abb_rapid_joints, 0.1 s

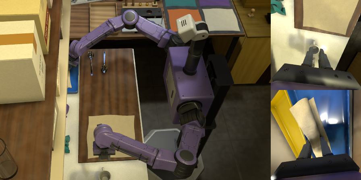R joints 106 38 57 72 -73 -60 -31, 705 -289 21, 47 -5 -88, -88 9 -47, 32. L joints 141 62 47 99 76 111 -99, 489 358 153, 0 0 -100, -100 4 0, 22. Torso joints 742. Base. Camera 494 979 1540, -11 -58 -81, -99 10 6
T_ROB_R: MoveAbsJ [106.4,38.0,57.3,72.2,-73.5,-59.7,-31.2], vmax, fine, tool0;
T_ROB_R: g_MoveTo 31.8;
T_ROB_L: MoveAbsJ [141.3,62.3,46.8,99.4,75.6,110.7,-99.5], vmax, fine, tool0;
T_ROB_L: g_MoveTo 22.4;
Set_torso [742.2];
Set_base [0.0,0.0,0.0];

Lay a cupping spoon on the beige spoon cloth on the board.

T_ROB_R: MoveAbsJ [108.0,38.6,57.3,73.5,-72.8,-61.0,-30.7], vmax, fine, tool0;
T_ROB_L: MoveAbsJ [141.4,62.4,46.8,99.4,75.6,110.7,-99.4], vmax, fine, tool0;
Set_base [0.2,0.0,0.0];
